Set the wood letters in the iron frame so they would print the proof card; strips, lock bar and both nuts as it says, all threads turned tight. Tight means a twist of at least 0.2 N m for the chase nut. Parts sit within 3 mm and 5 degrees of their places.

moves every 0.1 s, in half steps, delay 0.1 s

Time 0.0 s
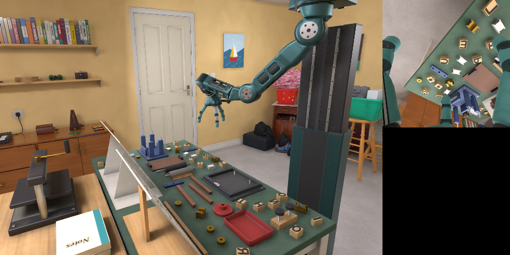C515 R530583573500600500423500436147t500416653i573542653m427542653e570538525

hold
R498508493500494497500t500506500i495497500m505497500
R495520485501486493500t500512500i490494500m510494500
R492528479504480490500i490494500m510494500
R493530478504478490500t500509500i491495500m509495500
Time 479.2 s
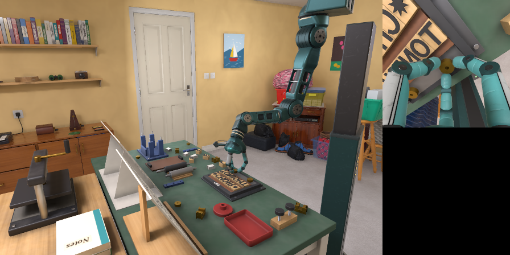C515 R550626504500600500569500572025t500480652i519511652m481511652e625560537

Rm499500500
R500502500500498500500t500496501
R500502500500470500500
R500502500501428499500t500497501
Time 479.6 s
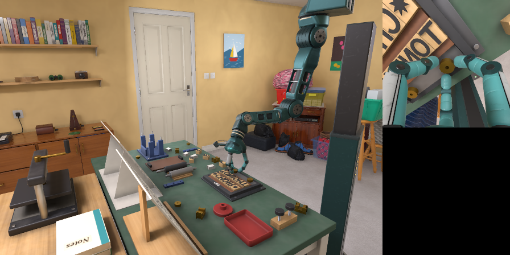C515 R550626504499600500563500578029t500477652i520512652m480512652e624560537

R500502500501400499500t500497500
R500502500499390499500t500498500
R500502500499388499500
R500502500500390497500
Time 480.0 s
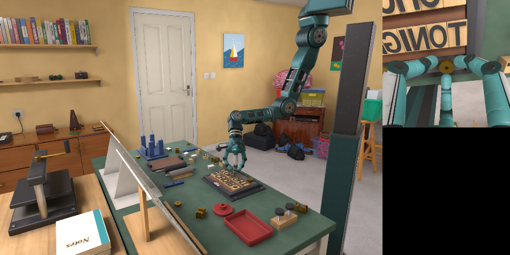C515 R550626505499600500492500600030t500475652i520512652m480511652e613556536

R499500499501390499500
R499498499500390500500t500501500
R499500499500388500500
R499500499501388499500i502501501
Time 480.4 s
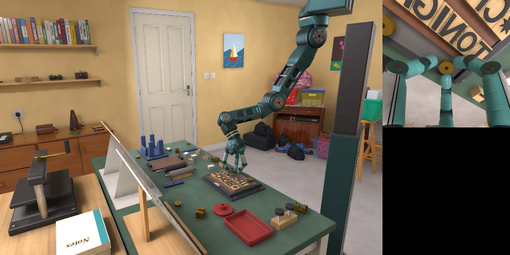C515 R550626504499600499423500563029t500475652i519511651m480511652e598548531

R500500500501390499500
R500500500501390499500i503501501
R500500500503390500500
R500500500503388500500i503502502
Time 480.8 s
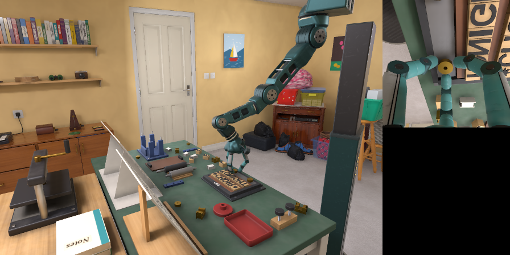C515 R550626504500600499400500498029t500476652i519511651m480511652e589540525

R500500500503388500500
R500500500501388501500i501501501m499500500
R500500500501388501500
R500500500501390501500
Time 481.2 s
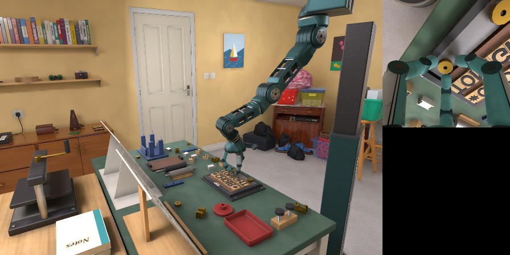C515 R550626505501600499440500420031t500476652i522513653m481511652e593540517

R499500499500390503500m498501501
R499500499500388503500
R500502500501388501500m498501501
R500502500500390503500m498501501
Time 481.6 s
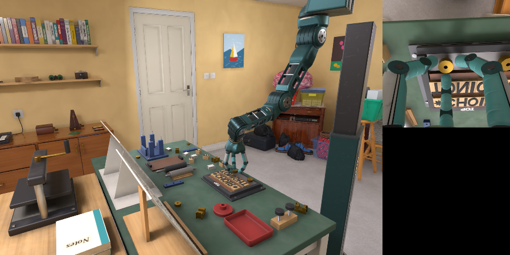C515 R550626504501600500506500400031t500476652i522513653m480512652e603548519

R501502499499388501500
R503502500499388501500
R500502500499390501500m498501501
R500502500499390501500i498499499
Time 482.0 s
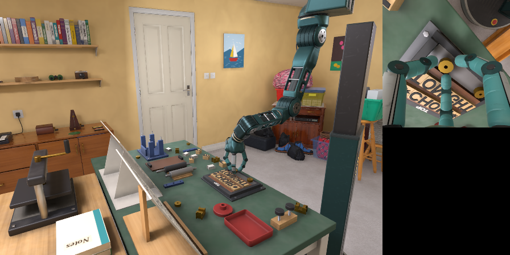C515 R551626504501600500576499435032t500476652i522513653m479512652e617556526

R499500499499392501500t500504500i495497499m504497500
R500500500497398503500
R496500499497418503500t500498501i496498500m505497500
R497502500499458501500t500500499i498499499m503498498
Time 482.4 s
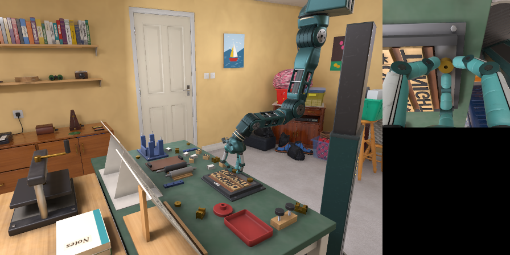C515 R550626505500600500600500505024t500480652i518510652m482511653e626560534

R499502499500490500500t500505498i492496496m508495495
Rt500510496i486492492m513492492
Rt500510496i486492492m513492492
Ri486492492
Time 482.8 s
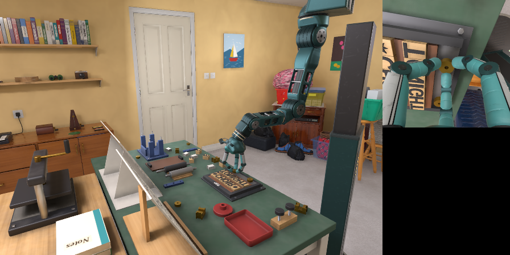C515 R550626504500600501599500516020t500482651i517510651m485509651e627560535

hold
R499500499500516500500m512493494
R500500500500550500500
R500500500500582500500
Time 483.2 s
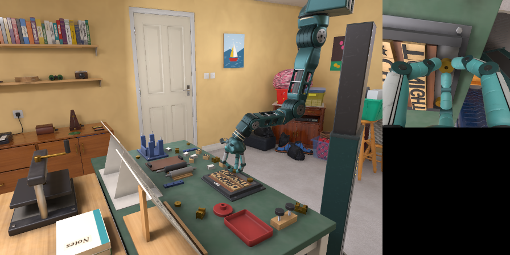C515 R550626504500600500600500507019t500482651i516509651m485509651e627560535

R499500499500600500500
R499500499500608500500
R500500500500610500500
R500500500501610499500
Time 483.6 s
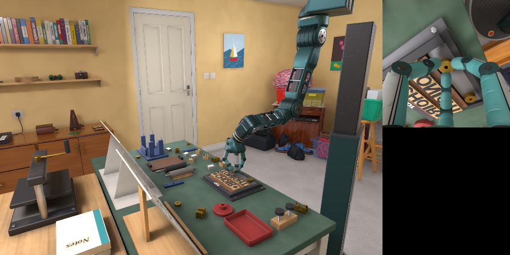C515 R550626504500600499573500432019t500481651i516509651m486508651e619557527

R500500500501612499500t500509496i488493494m511494494
R500502500501612499500
R500502500501610499500
R500500500500610497500
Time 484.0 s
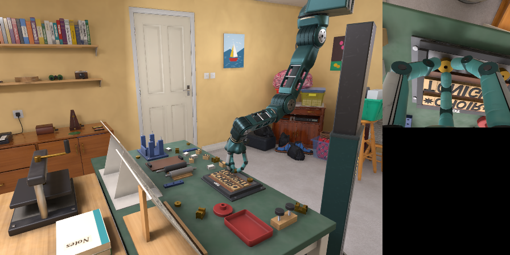C515 R550626504499600500501500400018t500481651i515509650m486508650e605549519

R500500500500610497500
R500502500500610497500t500510495i490494495m510494494
R501502501500610500500
R501500501500610500500
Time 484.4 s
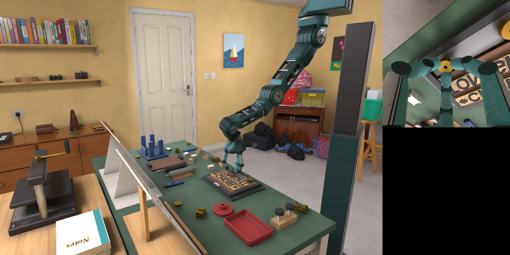C515 R550626504500600500436500423018t500481651i515509650m486508650e593540517

R503500500499610499500
R501502499499610499500
R501504501499610499500t500505498i498498499m503497499
R503506500499610499500t500500501i496498498m505497497
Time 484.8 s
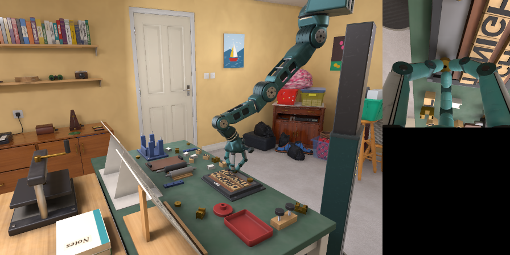C515 R550625504500600500400500503012t500486648i512507649m487508649e588538524

R503506500500610500500t500501500i495497498m506496497
R503506500499610501500t500502499i494496497m508496496
R503506500499610501500
R504506498499610501500t500504499i492495496m510494495
